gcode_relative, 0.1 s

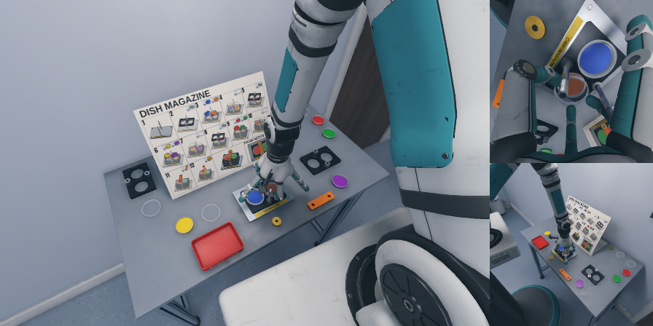R 441 -40 49, 0 0 -100, 98 -21 0, 50, tips 0 -33 135, 106 -35 134, 19 27 135, -20 27 135, -101 -33 139. Base. Camera 96 205 687, 57 -25 -78, -40 -92 0

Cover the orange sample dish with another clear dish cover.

G91 G1 X0.8 Y0.7 Z-2.5 A0.0 B0.0 C0.0 S35.1
